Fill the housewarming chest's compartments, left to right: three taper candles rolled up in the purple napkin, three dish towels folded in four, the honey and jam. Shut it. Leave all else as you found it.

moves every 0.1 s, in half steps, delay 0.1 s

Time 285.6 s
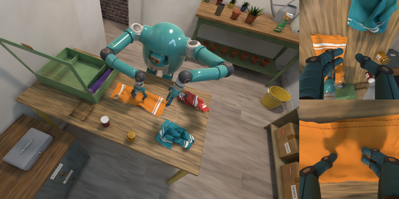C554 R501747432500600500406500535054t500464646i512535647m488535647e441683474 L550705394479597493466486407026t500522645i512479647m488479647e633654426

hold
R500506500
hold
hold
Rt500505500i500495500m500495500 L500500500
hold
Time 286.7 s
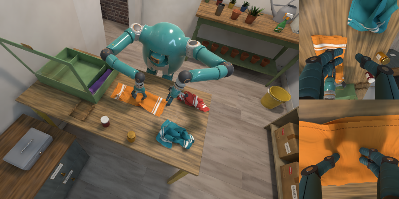C554 R501749432500600500406500535042t500471646i512530646m488530646e441683474 L551705394479597493466486407026t500522645i512479647m488479647e633654426

Rt500506500i500496500m500495500
Ri500496500m500495500
Rt500506499i500496500m500495500
Rt500506499i500496500m500495500
Rt500505500i500496500
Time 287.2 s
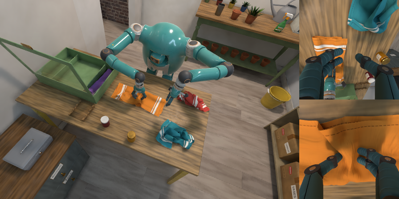C554 R501749432500600500406500535030t500477645i512525646m488525646e441683474 L551705394479597493466486407026t500522645i512479647m488479647e633654426

Rt500504500i500496500m500495500
Rt500504500i500496500
Rt500505500i500496500m500496500
Rt500505500m500496500
Rt500505500i500496501m500496500
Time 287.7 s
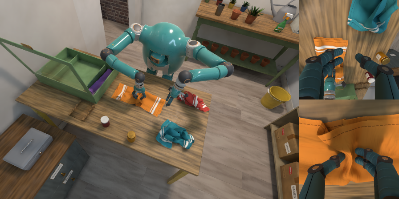C554 R501749432500600500406500535019t500483645i512520646m488520646e441683474 L551705394479597493466486407026t500522645i512479647m488479647e633654426

Rt500505500m500496500
Rt500505500i500496500m500495500
Rt500505500i500495500m500495500
Rt500501500i500495500m500495500
Ri500495500m500494500
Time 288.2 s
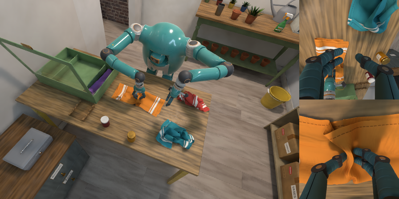C554 R501748432500600500406500535012t500488646i512516647m488517647e441683474 L551705394479597493466486407026t500522645i512479647m488479647e633654426

Ri500494500m500494500
Ri500494500m500494500
Ri500494500m500493500
Ri500494499m500493499
Ri500493499m500493499
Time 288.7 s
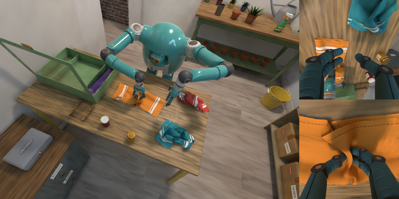C554 R501748432500600500406500535006t500487646i512510647m488510648e441683474 L551705394479597493466486407026t500522645i512479647m488479647e633654426

Rm500498499
Ri500494499
Rt500503499i500498499m500497499
Rt500510496i500493497m500491497
Rt500518492i500487494m500485494
Rt500522488i500482491m500482491
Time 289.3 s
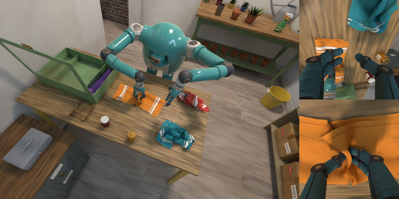C554 R501748432500600500406500535004t500487646i512508647m488508647e441683474 L551705394479597493466486407026t500522645i512479647m488479647e633654426

Ri500483492
Rt500520490
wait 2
R502492501
R502476501
R500466500
R498464499
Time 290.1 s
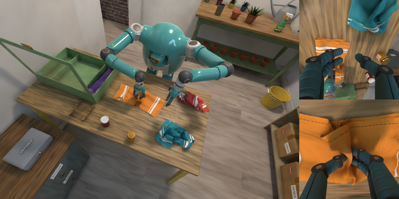C554 R501746432500600500406500535000t500489645i512507647m488506646e441682474 L551705394479597493466486407026t500522645i512479647m488479647e633654426

R500466500
R500464500
R500464500
R500468500
R500480500
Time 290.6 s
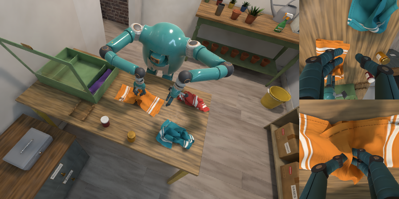C554 R501737432500600500406500535000t500489645i512507647m488506646e440678474 L551705394479597493466486407026t500522645i512479647m488479647e633654426

hold
hold
hold
R500474500e500478500
R497448501
